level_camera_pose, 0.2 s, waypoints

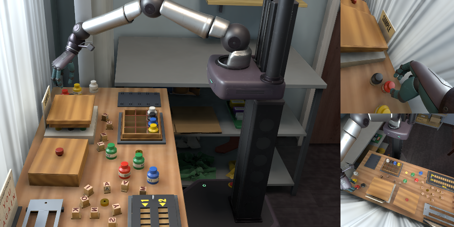R -418 805 1634, 1 100 -1, -71 0 -70, 32, tips 15 23 124, 24 70 126, 6 70 126, -10 40 66, -21 39 59. Base. Camera 1693, 2 50 87, 100 -5 0
R396701658501600499429500430032t500500500i500500500m500500500r500500500l500500500 B500500500

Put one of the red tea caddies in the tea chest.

R395705659500600499429500430032t500499500
